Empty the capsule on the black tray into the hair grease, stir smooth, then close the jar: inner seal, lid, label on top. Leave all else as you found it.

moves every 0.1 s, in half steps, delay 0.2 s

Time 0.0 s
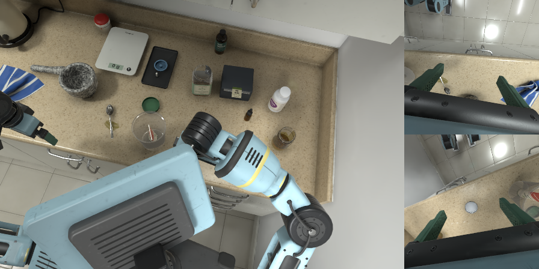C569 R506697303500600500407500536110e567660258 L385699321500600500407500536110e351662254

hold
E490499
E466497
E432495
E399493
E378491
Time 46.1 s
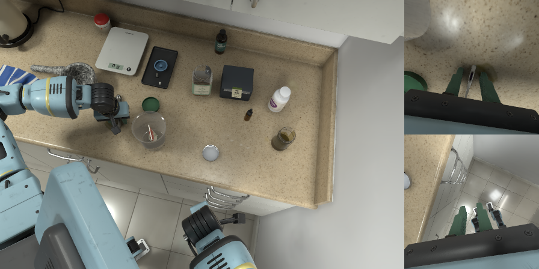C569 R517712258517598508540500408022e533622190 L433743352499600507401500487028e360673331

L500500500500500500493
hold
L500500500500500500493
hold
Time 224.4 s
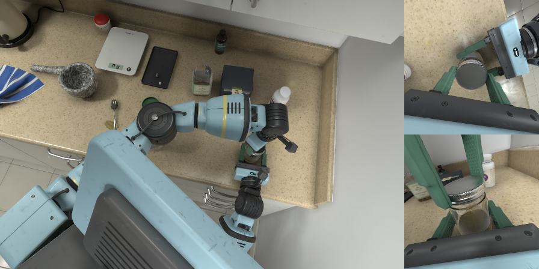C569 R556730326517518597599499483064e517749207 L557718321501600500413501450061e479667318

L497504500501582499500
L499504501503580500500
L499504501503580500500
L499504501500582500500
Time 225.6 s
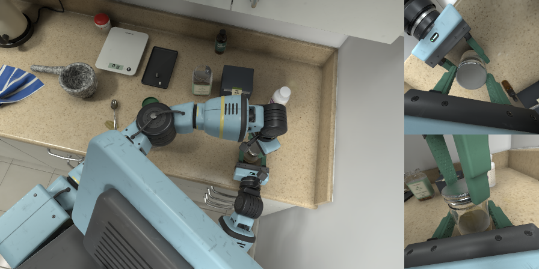C569 R556730326517518597599499483064e517749208 L557719321501600500480500598061e479670318

L497504506501582499500
L497504506503582500500
R503500500 L498504504503580500500
L498504504503580500500
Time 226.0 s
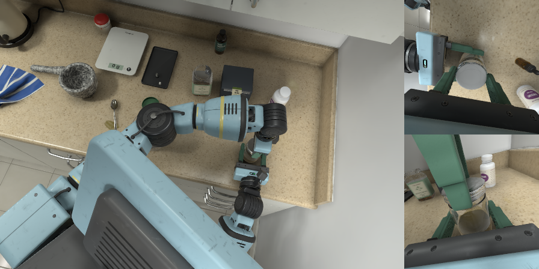C569 R556730326517518597599498484064e517749208 L557719321502600500533500594061e479671319

L500506506503580500500
L500504506504580499500
L500504506504580499500
L500506506504582499500
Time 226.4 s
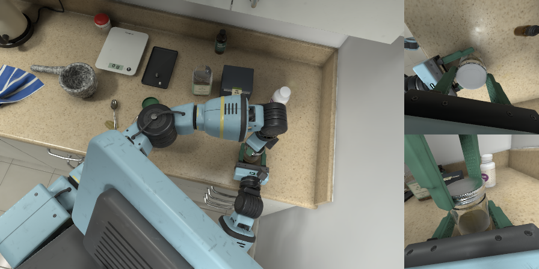C569 R556730326516518597599499484064e517749208 L557719321501600499581500559061e479671318

L500504506503582497500
L503504506503580497500
L503504506503580497500
L503504506503580497500
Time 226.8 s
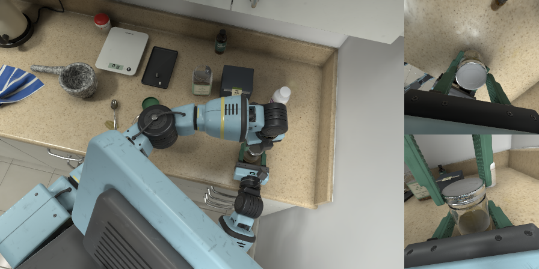C569 R556730326517518597599498484064e517749208 L557719321501600500600499502061e480672318

L501504504503580497500
L503504503503582497500
L503504503503582497500
L503502503500580497500
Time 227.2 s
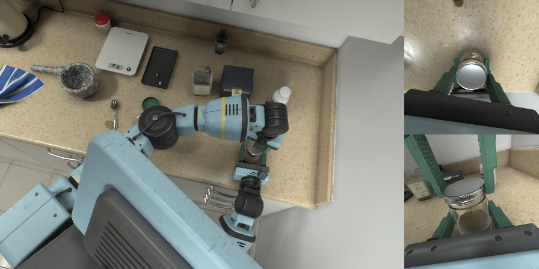C569 R556730326516518597599499483064e517749208 L557719321500600500584500445061e480672317

L503504503500580497500
L501504501501568499500
L501504501501538499500
hold
